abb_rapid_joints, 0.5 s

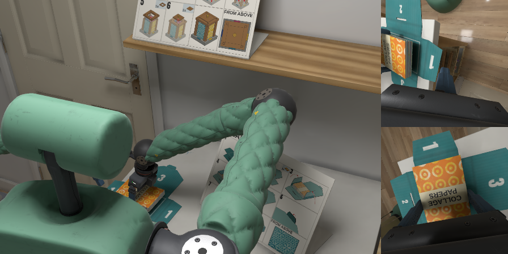R joints 95 8 -123 96 -92 44 12, 700 184 842, 6 23 -97, 97 -24 0, 102. L joints 73 61 -96 94 107 -62 11, 739 367 823, -10 -43 -90, 22 87 -44, 0. Torso joints 741. Base. Camera -503 -428 2065, 77 26 -58, 29 -96 -5
T_ROB_R: MoveAbsJ [95.1,8.0,-122.8,95.8,-91.7,43.8,12.1], vmax, fine, tool0;
T_ROB_R: g_MoveTo 101.6;
T_ROB_L: MoveAbsJ [73.0,60.8,-96.4,94.4,106.7,-61.6,10.6], vmax, fine, tool0;
T_ROB_L: g_MoveTo 0.0;
Set_torso [740.5];
Set_base [0.0,0.0,0.0];

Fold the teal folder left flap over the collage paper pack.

T_ROB_R: MoveAbsJ [93.1,7.5,-123.5,94.5,-93.5,42.6,13.0], vmax, fine, tool0;
T_ROB_R: g_MoveTo 91.5;
T_ROB_L: MoveAbsJ [72.0,60.3,-96.1,93.8,107.3,-61.2,9.4], vmax, fine, tool0;
